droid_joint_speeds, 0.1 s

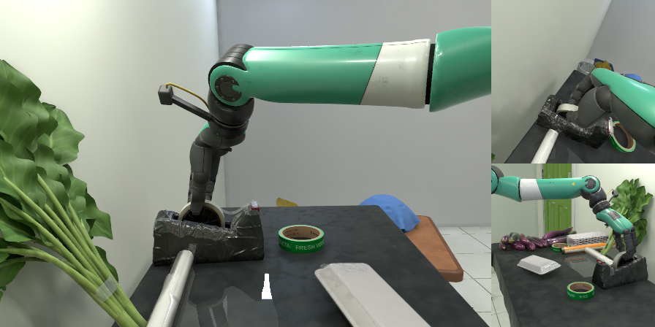R joints -22 30 62 -28 -64 71, 790 219 825, 15 20 -97, 79 -61 0, 14, tips 22 41 153, 30 74 155, 6 75 155. Camera 209 610 1033, 73 -65 -20, -67 -74 -3

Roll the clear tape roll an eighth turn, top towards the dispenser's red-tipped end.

[0.17, -0.41, 0.44, 0.33, 0.56, 0.10, 1.00, 0.000, 0.000, 0.000, 0.000, 0.000, 0.000, 0.000, 0.000, 0.000]
